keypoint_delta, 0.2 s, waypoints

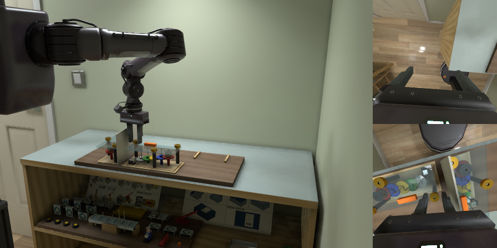R -209 391 1231, 0 100 0, -88 0 47, 34. L -800 207 1456, 0 100 0, 95 0 -32, 110. Base. Camera 497, 0 25 97, 100 0 0

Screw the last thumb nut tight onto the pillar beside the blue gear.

R501483499500499501500499501 L500500500500500500500500500 B500500500
